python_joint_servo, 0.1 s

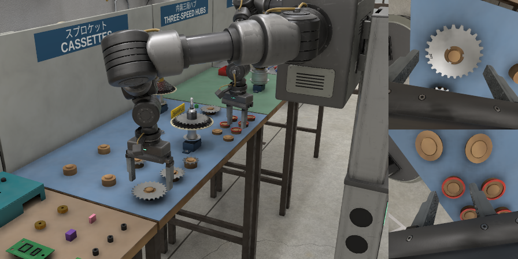R joints 90 23 -125 122 -59 -18 108, 383 -192 38, 0 0 -100, 97 -25 0, 53. L joints 89 50 -119 115 -63 -13 63, 421 347 49, 0 0 -100, 100 3 0, 110. Torso joints 826. Base. Camera -190 1253 648, 43 -82 -38, -89 -46 0
right.servo_j([1.569, 0.410, -2.186, 2.130, -1.036, -0.309, 1.889])
right.gripper.move(0.053)
left.servo_j([1.555, 0.880, -2.073, 2.011, -1.101, -0.218, 1.108])
left.gripper.move(0.110)
torso.move(0.826)
base.move(0.000, 0.000, 0.000)

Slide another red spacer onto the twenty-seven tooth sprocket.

right.servo_j([1.569, 0.411, -2.186, 2.129, -1.035, -0.309, 1.884])
left.servo_j([1.555, 0.893, -2.080, 2.004, -1.096, -0.219, 1.089])
